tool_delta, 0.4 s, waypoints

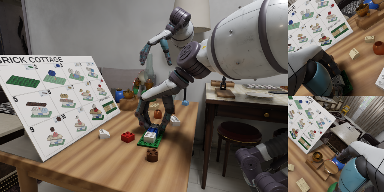R 64 26 905, 0 100 0, -100 0 8, 119, tips 21 -14 152, 30 130 154, 6 130 155. L 40 227 546, -2 100 0, 95 2 -32, 31, tips 21 -31 152, 34 -82 154, 9 -82 154. Camera 1024, 0 23 97, 100 -1 0

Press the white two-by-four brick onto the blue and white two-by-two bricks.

R500500500 L527509459500500489517t500507501i500490500m500490500
